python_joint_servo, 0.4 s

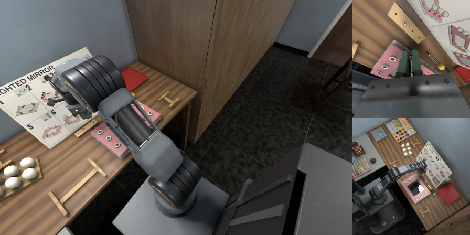R joints 3 38 86 1 57 -56, 579 -25 882, -1 1 -100, 80 -61 -1, 8. Torso joints 435. Base. Head -55 53. Camera -17 106 1454, 35 -50 -80, -82 -57 0
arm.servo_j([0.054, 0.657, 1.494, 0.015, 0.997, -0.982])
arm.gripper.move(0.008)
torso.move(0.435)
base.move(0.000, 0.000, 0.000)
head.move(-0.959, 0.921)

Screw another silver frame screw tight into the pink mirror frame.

arm.servo_j([0.156, 0.615, 1.556, 0.014, 0.981, -1.661])
arm.gripper.move(0.000)
head.move(-0.957, 0.921)
